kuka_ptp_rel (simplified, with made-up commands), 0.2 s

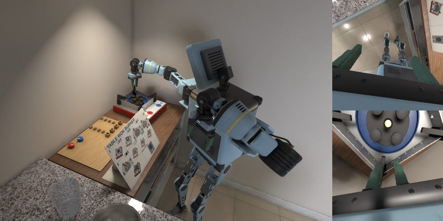R joints 99 105 -81 64 -93 97 -137, 166 -804 1082, 0 0 -100, 99 10 0, 26. L joints 134 41 -83 112 125 -105 78, 326 166 1287, 0 0 -100, 0 -100 0, 110. Torso joints 504. Base. Camera 834 578 1825, -51 -67 -54, -83 55 10

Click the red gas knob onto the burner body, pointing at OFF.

R: PTP_REL {A1 -0.02, A2 -0.04, A3 0.14, A4 0.38, A5 -0.11, A6 0.14, A7 0.41}
L: PTP_REL {A1 -0.20, A2 0.21, A3 -0.08, A4 -0.19, A5 -0.20, A6 -0.07, A7 -0.41}
SET_base({forward 2.1, left 1.1, turn_left 0.34})
